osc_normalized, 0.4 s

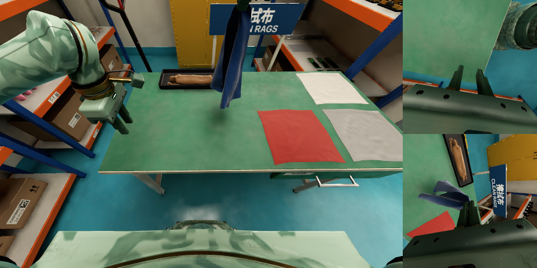R 571 -88 1185, 67 0 -74, 74 0 67, 2. L 420 222 952, -1 -1 -100, -100 -2 1, 30. Base. Head 0 56. Camera 179 0 1264, 56 0 -83, 0 -100 0

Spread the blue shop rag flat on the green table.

[0.000, 0.000, 0.000, 0.000, 0.000, 0.000, 1.00, 0.007, -0.009, -0.001, -0.014, -0.006, 0.014, 0.45, 0.000, 0.000, 0.000, 0.000, 0.000]
